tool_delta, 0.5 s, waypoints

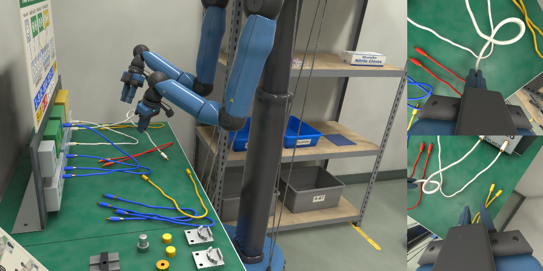R -316 467 1451, -24 89 -38, -85 0 53, 24. L -213 521 1251, -30 94 19, 53 0 85, 5. Base. Camera 613, 3 39 92, 100 -7 0

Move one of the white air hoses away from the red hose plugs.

R500500500 L543500399500559500495
